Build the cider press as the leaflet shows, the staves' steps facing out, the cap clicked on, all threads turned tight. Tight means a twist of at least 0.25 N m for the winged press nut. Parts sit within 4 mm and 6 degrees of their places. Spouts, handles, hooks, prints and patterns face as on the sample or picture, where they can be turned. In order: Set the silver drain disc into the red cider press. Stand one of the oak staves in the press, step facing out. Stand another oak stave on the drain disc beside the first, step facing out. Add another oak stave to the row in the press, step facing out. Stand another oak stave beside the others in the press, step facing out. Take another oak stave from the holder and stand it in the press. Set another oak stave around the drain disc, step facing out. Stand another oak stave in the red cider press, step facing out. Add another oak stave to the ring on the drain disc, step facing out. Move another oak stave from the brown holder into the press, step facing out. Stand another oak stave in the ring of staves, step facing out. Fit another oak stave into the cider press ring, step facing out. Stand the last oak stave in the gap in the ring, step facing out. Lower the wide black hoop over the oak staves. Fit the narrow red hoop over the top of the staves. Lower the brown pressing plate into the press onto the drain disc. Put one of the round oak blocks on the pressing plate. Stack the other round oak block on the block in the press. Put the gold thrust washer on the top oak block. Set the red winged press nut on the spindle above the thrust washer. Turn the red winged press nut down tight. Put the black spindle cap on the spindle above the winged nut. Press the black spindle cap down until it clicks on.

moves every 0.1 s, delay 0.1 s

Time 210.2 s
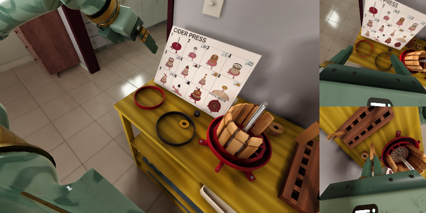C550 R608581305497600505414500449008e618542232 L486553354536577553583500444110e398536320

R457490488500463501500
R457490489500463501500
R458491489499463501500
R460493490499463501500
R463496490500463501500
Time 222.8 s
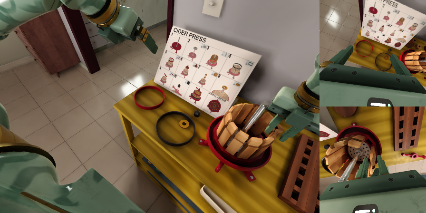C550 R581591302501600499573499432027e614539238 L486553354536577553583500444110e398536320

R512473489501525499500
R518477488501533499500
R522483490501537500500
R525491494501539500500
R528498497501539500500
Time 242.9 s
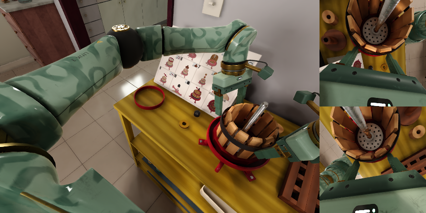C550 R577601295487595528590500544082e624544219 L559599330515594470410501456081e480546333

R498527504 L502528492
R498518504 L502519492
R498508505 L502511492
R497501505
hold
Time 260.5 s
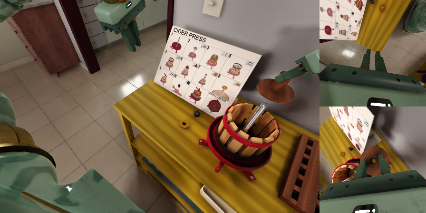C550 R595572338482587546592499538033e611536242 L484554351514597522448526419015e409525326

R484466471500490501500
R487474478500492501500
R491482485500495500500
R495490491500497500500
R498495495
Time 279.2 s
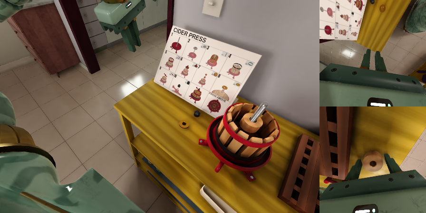C550 R640633257500600500598500479066e627553190 L484554351514597522448526419015e409525326

R500499500500501500460
R500499500500501500460
R500500500500500500460
R500500500500500500490
R500498500500500500490
R500492500500500500490
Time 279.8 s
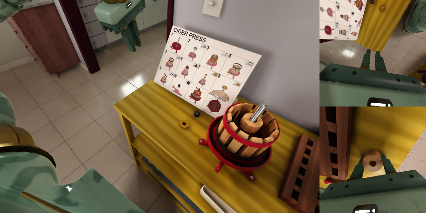C550 R641633257500600500598500478049e627553190 L484554351514597522448526419015e409525326

R500483500500499500500
R498471500500497500500
R495461502500496500500
R485459510500494500500e502482503
R474461519500492500500
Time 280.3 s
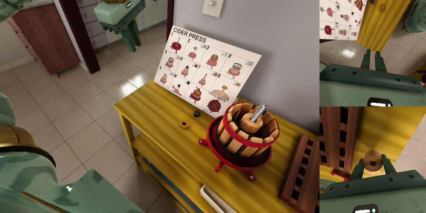C550 R640621258500600500598500481049e628549188 L484554351514597522448526419015e409525326

R466465524499492500500
R464469526499492500500
R463471527500492500500
R462471527500492500500
R462471527500492501500
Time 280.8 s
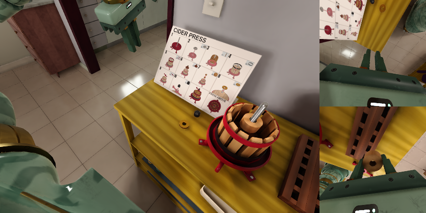C550 R623603270501600500600499496049e628542198 L484554351514597522448526419015e409525326

R462472527500492501500
R462472527500492500500
R462472527500492500500
R462471527500492500500
R462471527500492500500
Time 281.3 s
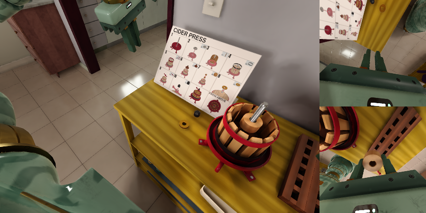C550 R603588285500600500599500510049e625535217 L484554351514597522448526419015e409525326

R463472527501492500500
R463472527501493501500
R466474525500493501500
R470477522500493500500
R477482516500495500500
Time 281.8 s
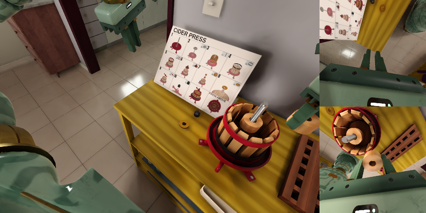C550 R583573300500600500597500524049e615526236 L484554351514597522448526419015e409525326

R484488511501497500500
R491493506
R496497502
R499499500
R499499500500499500500
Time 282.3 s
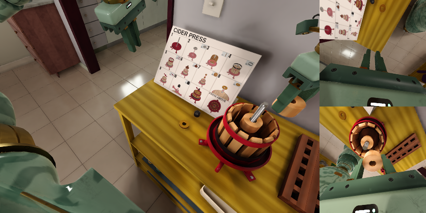C550 R575567306500600500596500529049e609522242 L484554351514597522448526419015e409525326

hold
hold
hold
R494499505
R488500512
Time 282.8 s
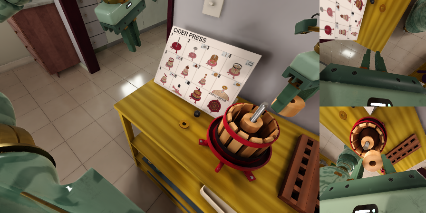C550 R575567306500600500595500530049e609522242 L484554351514597522448526419015e409525326

R485502515
R486504514500500499500
R492506508
R497509502
R500510500
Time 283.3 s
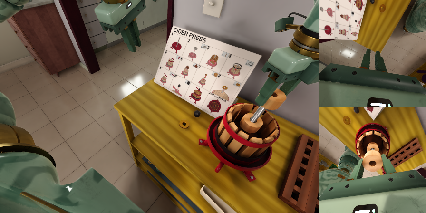C550 R569569312501600500595499530049e602522249 L484554351514597522448526419015e409525326

R500508499
R500504499
hold
hold
R500514500
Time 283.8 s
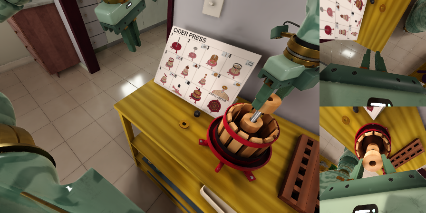C550 R569572312501600500595499530049e603524249 L484554351514597522448526419015e409525326

R500529500
R500532499
R500526499
R499517499
R499509499
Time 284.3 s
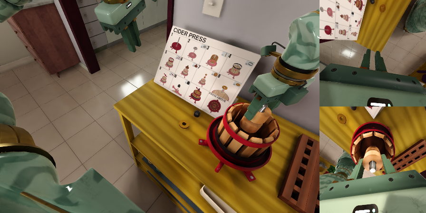C550 R569585312501600500595499530049e604531250 L484554351514597522448526419015e409525326

R500504500
hold
hold
hold
R500500499500501500517
hold
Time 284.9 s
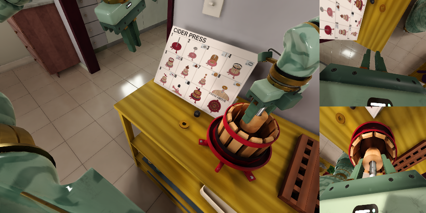C550 R569587312501600500595499530049e604533250 L484554351514597522448526419015e409525326

R500499500500500500500
hold
hold
hold
R500490499 L507508498499502500540
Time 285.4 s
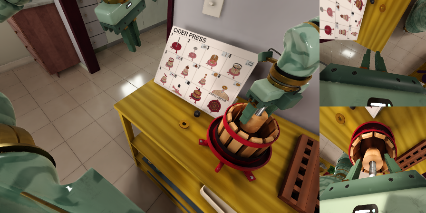C550 R569587313501600500595499530066e604533250 L484554351514597522448526419015e409525326

R500479499 L515518496498504501540
R500466500501503500500 L522527494498505503526
R501456499502506500500 L527534492498506503500
R507453493504509499500 L531538491497508503500
R515456485505511499500 L532540491496508503500
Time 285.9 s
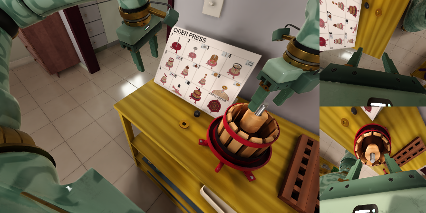C550 R569571312501600502597499524066e604525249 L494567348512598517440521423058e415528330

R524467475505512500500e522489470 L533541491497508503500
R532479466505512500500 L533541491497508503500
R536488462505511500500 L533541491497508503500
R537493460504510500500 L532541491497508503500e537521509
R537495460504510500500 L532541492497508503500e538522507
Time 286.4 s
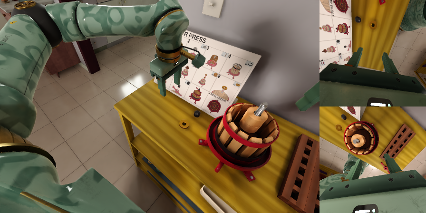C550 R584558297503599512600497503066e616520231 L512590344507599509428511432058e433535337

R537496461504510500500 L531542492497509503500e538522504
R538496461504510500500 L529542493497509503500
R538496460504510500500 L526543493497508503500
R537496460504510500500 L517542495497507503500
R536496461503510501500 L507538498498506502500
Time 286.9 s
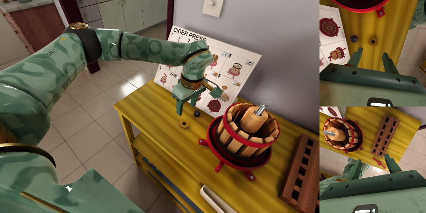C549 R604555275505598520599498484066e626523203 L527612340501600502418502443058e453546339

R533496465503509500500 L501528500499503500500
R529496470503507500500 L499517500
R520497478502505500500 L499508500
R512499486501504500500 L500503500500500500500
R505500494
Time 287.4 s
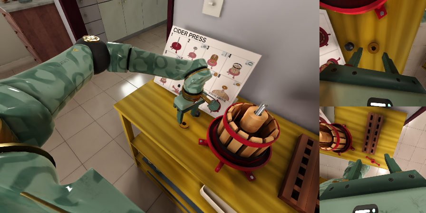C549 R619554260508597525596500470066e626528181 L528623340500600500416500446058e457553338

hold
R500499500
hold
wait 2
L498507499
L497516498
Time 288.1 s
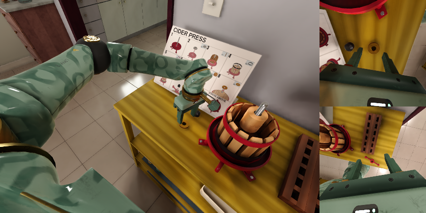C550 R620554259508597525595500469066e626528179 L528623340500600500416500446058e457553338

L497521499
L499522500
L499516500
L500508499
L500502500
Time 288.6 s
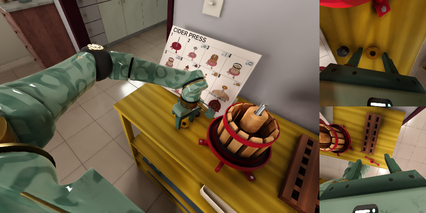C550 R620554259508597525595500469066e626528179 L527633339500600500416500446058e457558336

hold
hold
L500500500
L500499500
hold
hold
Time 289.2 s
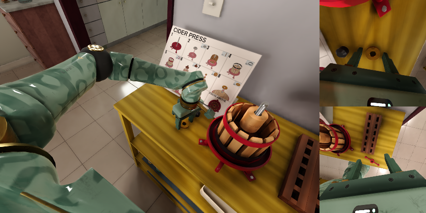C550 R620554259508597525595500469066e626528179 L527633339500600500416500446058e457558336

L499499499
hold
L499499500500500500460
L500500500500500500460
L500500500500500500460
hold
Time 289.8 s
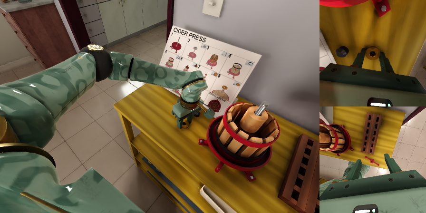C550 R620554259508597525595500469066e626528179 L527633339500600500416500446041e457558337

L500499500
L500493500
L500484499
L500472499
L500461499
L502454498
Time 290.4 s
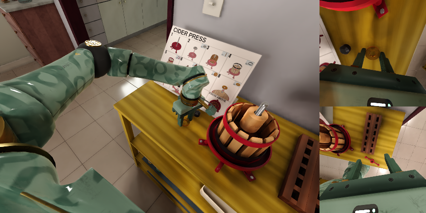C550 R620554259508597525595500469066e626528179 L527627339500600500416500446041e457555337

L506452496
L514452491
L520455486
L525458482
L528460481e527482495
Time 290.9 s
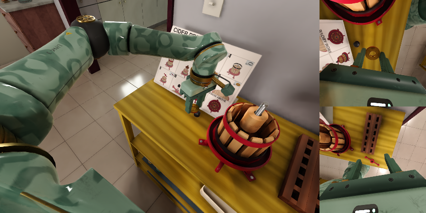C550 R620554259508597525595500469066e626528179 L532602336500600500416500446041e460541338

L529462480
L530464479
L530464479
L530464479
L528466481
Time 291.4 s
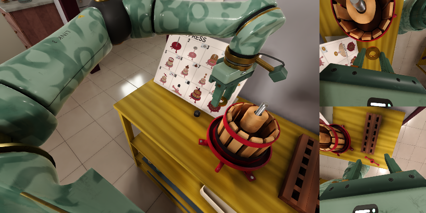C550 R620553259508597525595500469066e626528179 L548582325500600500416500446041e476530334

L524470483
L518478487
L512485491
L507491495
L503495498
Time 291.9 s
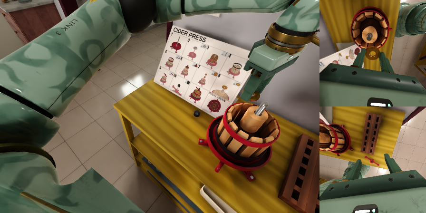C549 R620553259508597525595500469066e626528179 L560568317500600500416500446041e488521326

hold
hold
hold
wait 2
L507500495
L515501491
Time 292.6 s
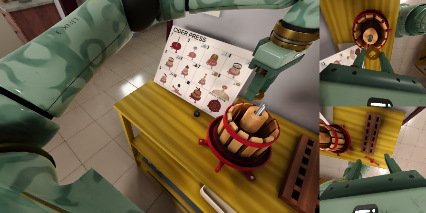C550 R620553259508597525595500469066e626528179 L561567316500600500416500446041e489520326

L518504489
L516506491
L509508495
L502509498
L499509499500500499500
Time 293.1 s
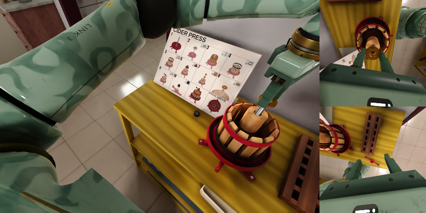C549 R620553259508597525595500469066e626528179 L568570312499600500416500446041e496522321

L499508500
L500504500
hold
hold
hold
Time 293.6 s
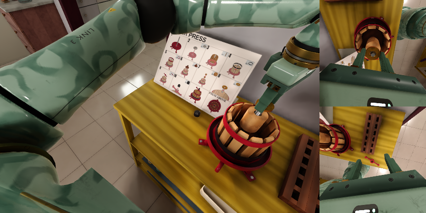C550 R620553259508597525595500469066e626528179 L568573312500600500416500446041e496524322

L499511499
L499522499
L500520500
L500511500e501510501
Le500507501
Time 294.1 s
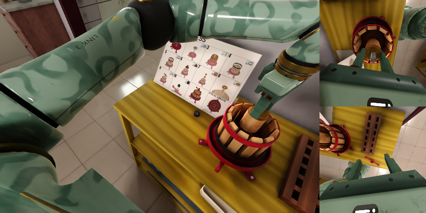C550 R620554259508597525595500469066e626528179 L568580312500600500416500446041e496528322

hold
hold
hold
L500500500500500500515
hold
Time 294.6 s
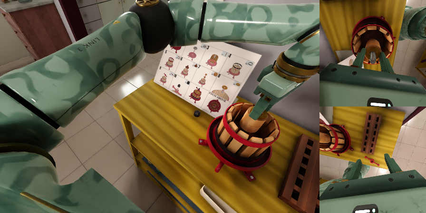C550 R620554259508597525595500469066e626528179 L568581312500600500416500446041e496530323

hold
hold
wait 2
R496510496497499500486 L499490500
R493522493494497501500 L499479500
R490533489491496502500 L497467501501495499500
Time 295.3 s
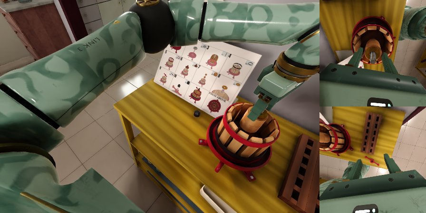C550 R619555258508597523595499470052e626528179 L568579312500600500416500446056e496529323

R487540486488495502500 L493460503502489498500
R485545484487495502500 L477466510502483497500
R484547484486494502500 L461477517502480496500
R484547484486494502500 L452487521502480496500
R484547484486494502500 L451491522501481497500
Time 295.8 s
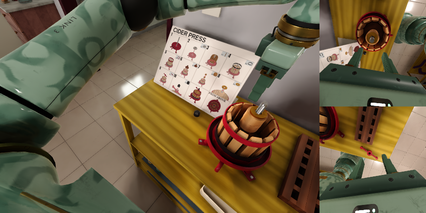C549 R613577251503600502598498479052e627534181 L559563316505600503430506429056e486520327

R485547484486494502500 L451493522501482497500e449506519
R486547485486494502500 L451494522501482497500
R487547486486495503500 L450496522501481497500
R488547487487495503500 L449495522501481496500
R492543490489495502500e500513521 L449494522501482496500
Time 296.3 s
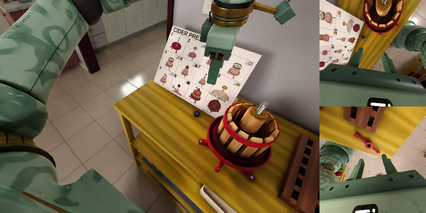C550 R605603243500597476600498490052e628541188 L533559328510599508459512410056e458522337

R496537494491496502500 L450494522501482497500
R499526498495498501500 L450495522501481497500
R500516499498499501500 L450495522502481497500
R500507500 L449494522502482497500
R499502500 L450494521501482497500
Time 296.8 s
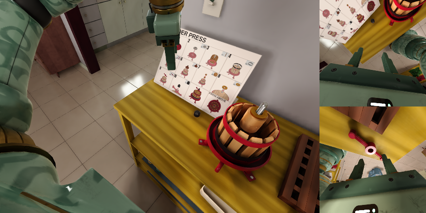C550 R603621240499593462600500497052e628547196 L507556340514598515493516402056e430524335

L455495520501484497500
R500500500 L462496517501486498500
L473497512501490499500
L483498507501494499500
L492499503
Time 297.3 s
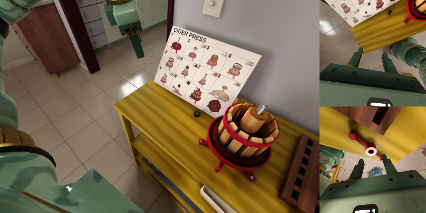C550 R603622240498593463600500497052e628548197 L486554350515597521520517404056e411528328

L498499501500499500500
L500500500
hold
hold
hold
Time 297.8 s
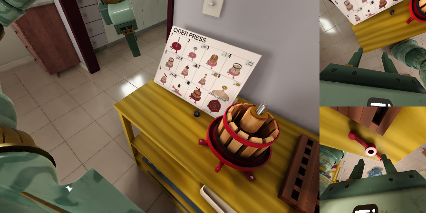C550 R603622240498593463600500497052e628548197 L483554351515597521523518404056e409528327

R499506500500501500500
R498513501
R498519501500501500500
R499521501
R500517500
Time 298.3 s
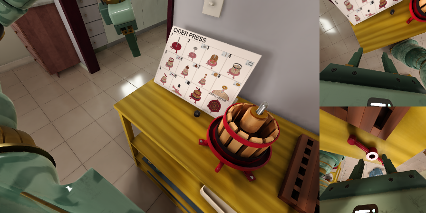C550 R603628241498593462600500495052e627551198 L484554351515597521523518404056e409528327

R500510500
R500504500
hold
R500500499
hold
R500500499500501500460
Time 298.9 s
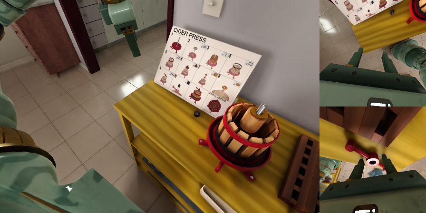C550 R603632241498593463600500495052e627553199 L484554351515597521523518404056e409528327

R499500500500501500460
R499500500500500500462
hold
R500498500
R500492500
R500484500
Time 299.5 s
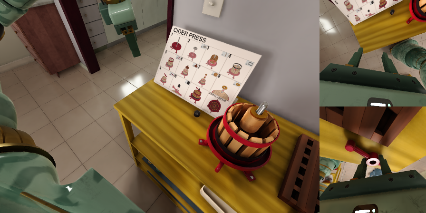C550 R603632241498593462600500495036e627553199 L484554351515597521523518404056e409528327

R499471500500501500500
R497460502500503500500
R491456512500504499500
R484459521500505500500
R478461527499506500500
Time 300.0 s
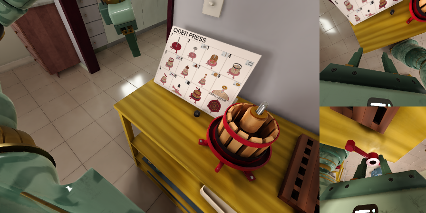C549 R601616243497593463600500491036e628546198 L484554351515597521523518404056e409528327

R476463530499506500500
R476465531500505500500
R475466532500505500500
R475466532500506500500
R475466532500506500500
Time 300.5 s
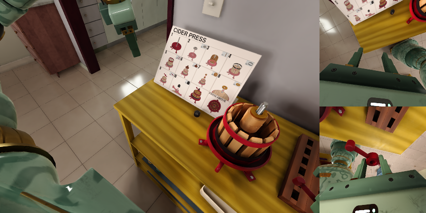C550 R589597259493593463598500481036e625540215 L484554351515597521523518404056e409528327

R475466532500505500500
R475466532500505500500
R475467532501505500500
R475467532501505500500
R475467531500506500500
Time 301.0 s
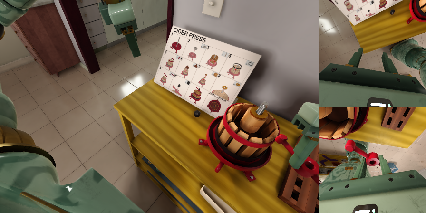C550 R575579277490593464596500471036e617531234 L484554351515597521523518404056e409528327

R475466532500506500500
R476468534500506500500
R479473536501506500500
R489487536501506500500
R500501532500506500500
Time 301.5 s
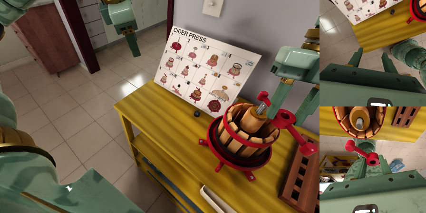C550 R563562295486593465592500460036e601521250 L484554351515597521523518404056e409528327

R507510523500505500500
R509513514501503500500
R507509506
R504504502
R501501500500500500500
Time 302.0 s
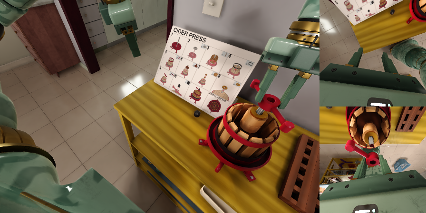C550 R565566307483593467589500454036e594522256 L484554351515597521523518404056e409528327

hold
R500499499
hold
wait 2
R505499506
R510500512
